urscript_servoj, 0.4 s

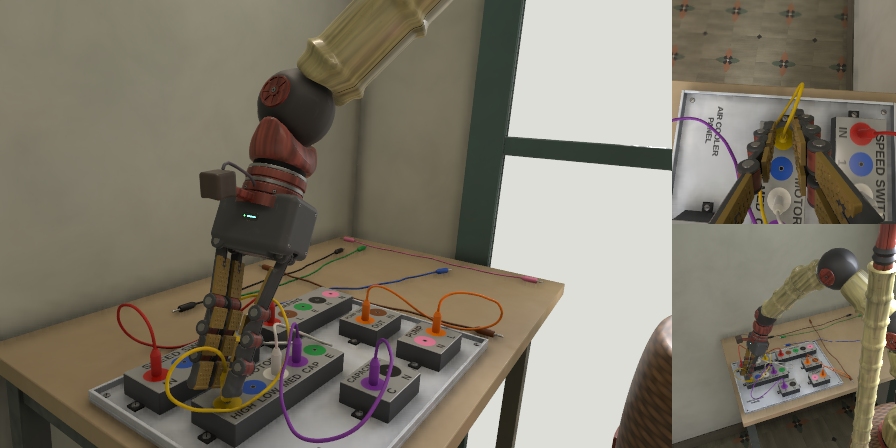R joints -38 22 26 89 38 39 85, 466 483 67, -11 40 -91, 97 24 -1, 18. Torso joints 139. Camera 107 736 316, 65 -73 -22, -74 -67 6
servoj([-0.6713, 0.3824, 0.4556, 1.5526, 0.6613, 0.6781, 1.4883])
rq_move(220)
set_torso([0.139])

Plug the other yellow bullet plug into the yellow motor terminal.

servoj([-0.6763, 0.3816, 0.4468, 1.5554, 0.6318, 0.6795, 1.5187])
